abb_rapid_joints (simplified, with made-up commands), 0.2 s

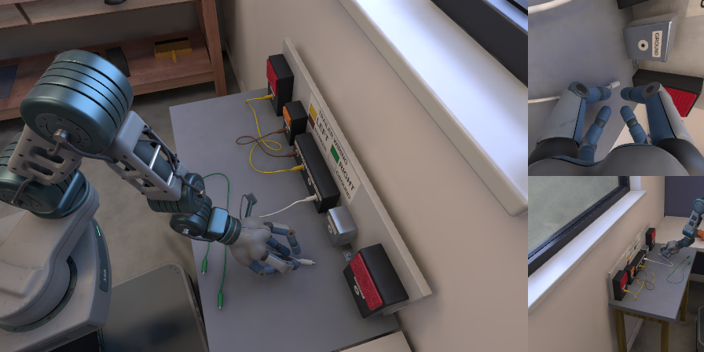R joints -52 83 37 134 3 -42 48, 557 -129 850, 64 -44 -63, -3 -83 55, 30, tips 0 -24 157, 24 0 157, 0 24 157, -25 0 157. Torso joints 590. Base. Camera 410 -312 1556, 23 49 -84, 91 -41 0
MoveAbsJ [-51.6,83.4,36.8,133.7,2.6,-41.7,48.1], v10, fine, tool0;
g_MoveTo 29.8;
Set_thumb [0.0,-24.5,157.3];
Set_index [23.9,0.0,157.2];
Set_middle [0.0,24.3,157.2];
Set_ring [-24.6,0.0,157.4];
Set_torso [590.4];
Set_base [0.0,0.0,0.0];

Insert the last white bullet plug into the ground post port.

MoveAbsJ [-51.5,83.4,37.0,133.6,2.6,-41.7,48.0], v10, fine, tool0;
g_MoveTo 29.6;
Set_thumb [0.0,-24.2,157.3];
Set_index [24.1,0.0,157.3];
Set_middle [0.0,24.0,157.3];
Set_ring [-23.9,0.0,157.7];
Set_base [0.1,0.0,0.0];
